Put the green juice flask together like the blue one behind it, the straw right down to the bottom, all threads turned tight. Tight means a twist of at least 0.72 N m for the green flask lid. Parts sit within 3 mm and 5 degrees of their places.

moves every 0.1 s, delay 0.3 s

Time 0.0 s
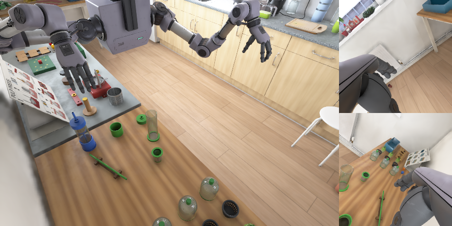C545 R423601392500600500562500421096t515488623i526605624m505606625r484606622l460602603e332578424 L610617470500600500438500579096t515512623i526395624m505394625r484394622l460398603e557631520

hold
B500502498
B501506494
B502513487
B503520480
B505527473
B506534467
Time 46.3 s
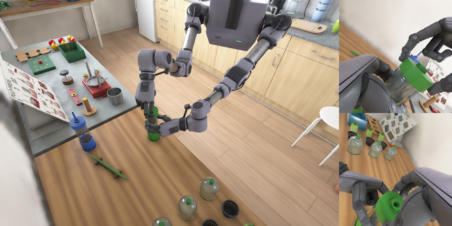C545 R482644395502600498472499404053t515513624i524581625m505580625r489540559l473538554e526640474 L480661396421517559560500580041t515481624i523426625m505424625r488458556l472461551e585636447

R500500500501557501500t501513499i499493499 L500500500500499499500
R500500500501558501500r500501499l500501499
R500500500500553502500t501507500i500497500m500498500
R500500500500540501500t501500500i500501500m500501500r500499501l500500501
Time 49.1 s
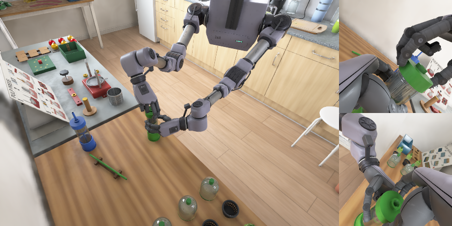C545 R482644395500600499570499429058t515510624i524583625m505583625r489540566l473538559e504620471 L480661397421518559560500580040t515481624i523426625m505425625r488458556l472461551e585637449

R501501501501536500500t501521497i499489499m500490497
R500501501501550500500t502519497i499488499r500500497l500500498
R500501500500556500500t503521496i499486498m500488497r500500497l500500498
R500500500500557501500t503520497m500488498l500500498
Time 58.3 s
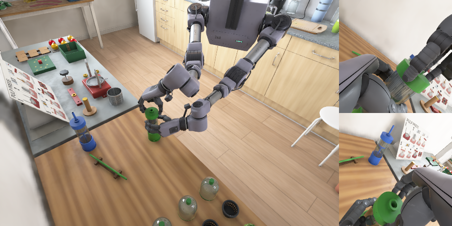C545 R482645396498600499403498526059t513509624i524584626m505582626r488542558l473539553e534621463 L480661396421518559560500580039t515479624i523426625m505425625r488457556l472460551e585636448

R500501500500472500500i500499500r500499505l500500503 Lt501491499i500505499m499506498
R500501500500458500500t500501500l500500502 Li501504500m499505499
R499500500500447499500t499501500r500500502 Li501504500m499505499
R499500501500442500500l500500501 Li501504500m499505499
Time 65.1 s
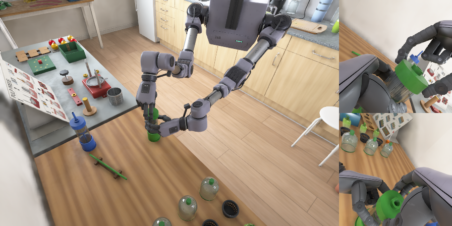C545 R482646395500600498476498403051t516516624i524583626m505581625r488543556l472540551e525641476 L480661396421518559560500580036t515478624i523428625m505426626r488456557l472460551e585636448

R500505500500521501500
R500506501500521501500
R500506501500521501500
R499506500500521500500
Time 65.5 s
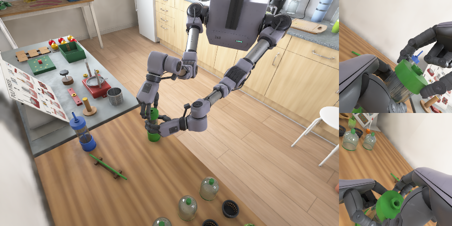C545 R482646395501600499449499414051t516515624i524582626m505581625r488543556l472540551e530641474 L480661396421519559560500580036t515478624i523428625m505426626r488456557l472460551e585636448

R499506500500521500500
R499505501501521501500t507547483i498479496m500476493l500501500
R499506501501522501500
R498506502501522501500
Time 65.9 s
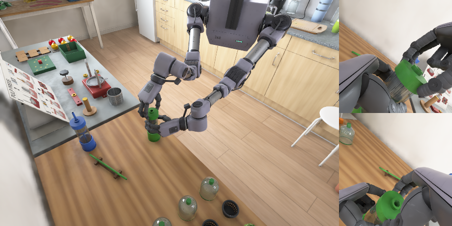C545 R482646395501600498427499432051t513515624i524581626m505580625r488543556l472540551e535639472 L480661396421519559560500580036t515478624i523428625m505426626r488456557l472460551e585636448

R498506502500523500500t512546484i498481497 Lm500524490
R498506502500521500500
R498506502501516500500t517545485i499484497m500477493 L502501499501498501500
R498506503501512501500t519544486i499485498m500478494
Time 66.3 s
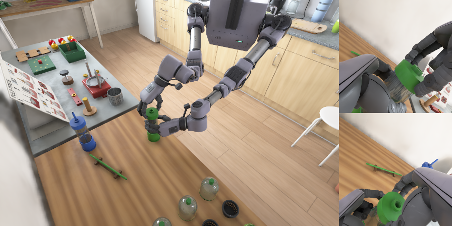C545 R482646394500600498411499454051t507515624i523580625m505581625r488543556l472541551e537636470 L480660397422519560561500579036t514478624i523428625m505426626r488456557l472460551e585635447

R498506503501511500500t520543487i499486498m500479494
R500501501500499500500t521543487 L501501501500500500500
Rt522544486
hold
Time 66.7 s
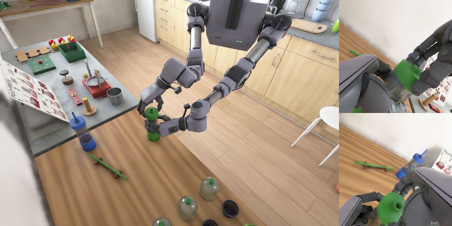C545 R482646394499600498405498470051t505514623i523579625m505580625r488543556l472541551e537634469 L480660397423518561562500578036t514478624i523428626m505426626r488455557l472460551e585635447

R499502500t516544486m499481495
hold
R500500500500500500500 L500500500500500500500
hold
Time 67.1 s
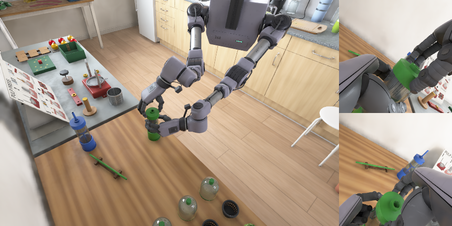C545 R483646395500600498406499466052t512513624i523580625m505579625r488543556l472541551e537635469 L480660397424519563564501577035t515477624i523428625m505426626r488456557l472460551e585633445

hold
Lt505458482i499523493
hold
R499501500500502501500t509530494i499490499m499488498 L499501500t503471491i499515496m500516494
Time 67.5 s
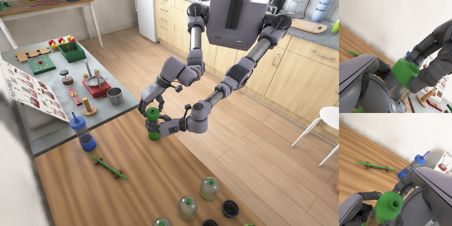C545 R483646395500600498407500464052t515513624i523580625m505579625r488543556l472541551e537635469 L481660397426519564566501576035t515477624i523428625m505427626r488456557l472460551e585631444

R498502500500499501500t502507500i500498500m500497500 Lt500493499i500504500m500504499r500501500
R498502499500494501500t500499500i500501500m500501500 Lt499500500i500499500m500499500r500500501
R498502499500492500500 Lt499500500
R499502500500493500500t501501500i500501500m500501500 L499501500t500500499i500500499m500499500
R500501500500496500500t501501500i500502500m500501500 Li500500499
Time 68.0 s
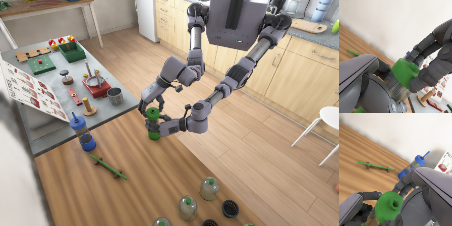C545 R483646395500600499408499461054t514511624i523580626m505579626r488543556l472541551e537635470 L481660397425519564565500576037t516479624i523427626m505426627r488456557l472460551e585632444

Rt500498500i500504500m500504500 Lt500503499i500497500m500497499
Rt500494500i501507500m500507500r500498504l500498503 Lt499507500i501493500m500493498r500502503l500501503
Rt500492500i501509500m500510500r500499505l501497505 Lt499511501i501490500m500491499r500502504l500501504
Rt500494500i501508500m500509500r500499505l501498506 Lt499514501i501490500m500491500r500501505l500501504
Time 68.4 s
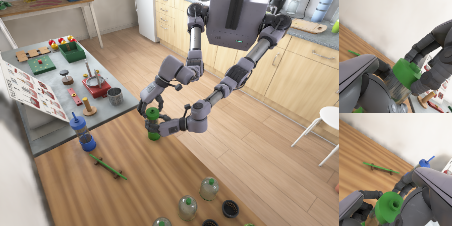C545 R482646395500600499411499454057t515509624i524582626m505580625r488543556l472541551e536636470 L481660397425519563564500577041t516480623i523425625m505424627r488456557l472460551e585633445

Rt500499500i500504500m500504500r500499505l500499505 Lt500512500m500494500r500501504l500501504
Ri500501500r500499504 Lt500504500i500498500m500498500r500502504l500501504
Ri500498500m500499500r500499503l500500502 Lt500498500l500501503
Lt500500501i500497500m500497500
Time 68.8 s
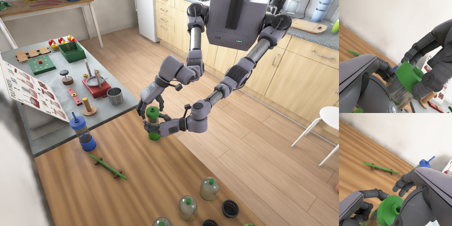C545 R482646394500600499411499454075t515502624i525592626m505591625r488541562l473538556e536636470 L481660397424519563564501577065t515494624i524414625m505414626r488458562l473461555e585633445

Ri500498500r500500501 L503500498500498500500t500504500i501494500m500493500
Rr500500501 L507499495501497500500t500507500i501492500m500492500
L516498491
R500499500t500497500i500503500m500503500 L524494484500499501500
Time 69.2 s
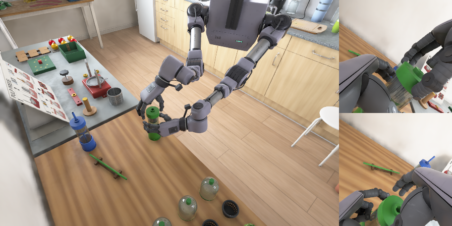C545 R482646394500600499411499454073t515503624i525591626m505591625r489540565l473538559e536636470 L481660397424519562564501577071t515496625i524411625m505411625r489460565l473462559e585634446

R501495500i500504500m500504500 L531490478497500502500
R502489503m500503500 L536485476495500503500
R501479507 L541479475492501504500r500500501
R498472515t500503500i500498500m500497500 L544475476490501506500
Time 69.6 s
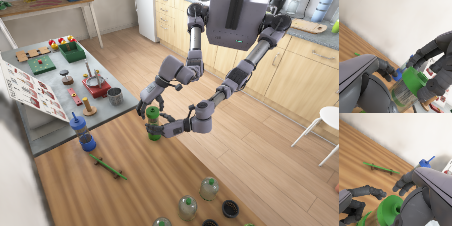C545 R482646395500600499411499454076t515501624i525592626m505592625r489540566l473538559e536636470 L488659392422518560561501579083t515503624i525404625m505404625r489460565l473462559e590640446

R493468527500501500500t500506500i500495500m500494500 L546470477488501507500
R489470538500502500500t500509500i499492500m500491500 L546468479488500506500
R487475544501503500500t500511500i499490500m500490500 L544469482489500505500
R487480544t500511500i499489500m500489500 L540472484490500505500
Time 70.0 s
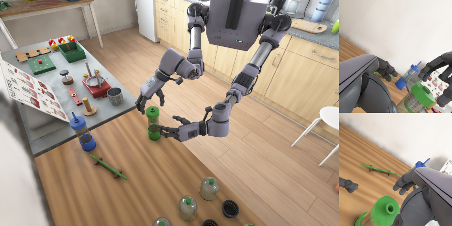C545 R482637399500600498411499454076t515502624i525593626m505592625r489540566l473538559e536635470 L505650382421520558561514578084t515503624i525404625m505404625r489460566l473462559e600646442

R491487533501502500500t500511500i499489500m500489500 L529479489492500504500
R494492522t500510500i499490500m500489500 L519487493495500503500
R497496511t500509500i499490500m500489500 L509494497
Rt500508500i499494500m500495500
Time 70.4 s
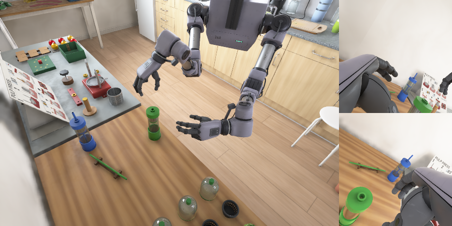C545 R477627416500600498410499457050t515514624i523580626m505579626r489540566l473538559e532638472 L522638374420524555560531574084t515503624i525404625m505404625r489460566l473462559e611648438

Rt500503500i500495500m500496500
Rt500499500
Rt500499500m500499500 B501499501
Rt500502499i500498499m500498499 B506497507
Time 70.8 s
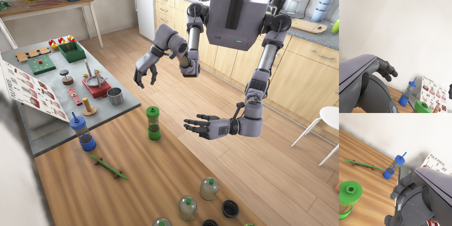C545 R476626420500600499410499457029t515525624i522569626m505568626r489540566l473538559e531638472 L525635373419524554559534573084t515503624i525404625m505404625r489460566l473462559e612648437

Rt500502500i500500499m500500499 B514492517
Rt500502500 B524487529
Ri500501500m500501500 B534482540
L499499499 B543478550
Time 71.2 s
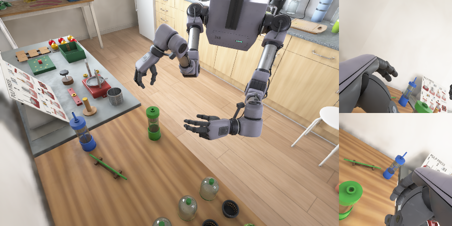C545 R477626418500600499410499456025t515526624i522566625m505566625r489540566l473538559e530638469 L526636372419524553558534574084t515503624i525404625m505404625r489460566l473462559e612648436

B549474557
B555472564
B560470571
B563469573
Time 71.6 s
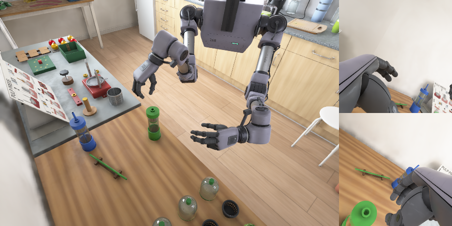C545 R477626394500600499416499446025t515527624i522567625m505567625r489540566l473538559e524638450 L532635354413524543549534580084t515503624i525404625m505404625r489460566l473462559e610648428

B564468575
B564468574
B563469574
B560470571
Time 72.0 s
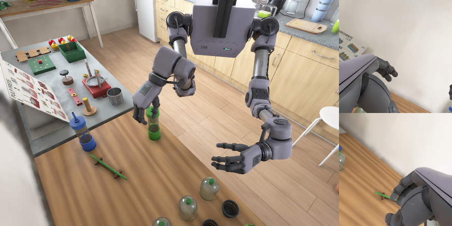C545 R485626356500600499428499430025t515527624i522567625m505567625r489540566l473538559e520638419 L547635327406524524532534589084t515503624i525404625m505404625r489460566l473462559e608648415

B556472565
B549475557
R500501501 B542478549
B533482540
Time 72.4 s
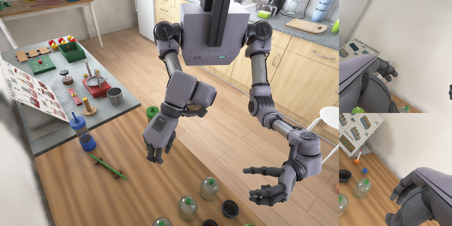C545 R501625318500600499444499417025t515527624i522567625m505567625r489540566l473538559e522638388 L567635303403524505513534593084t515503624i525404625m505404625r489460566l473462559e609648402

B525487530
B515492519
B506497507
hold
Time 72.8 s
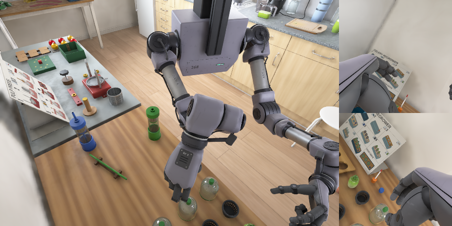C545 R515626296500600499456499410025t515527624i522567625m505567625r489540566l473538559e526638370 L583635290403524492500534594084t515503624i525404625m505404625r489460566l473462559e611648394

hold
hold
hold
hold
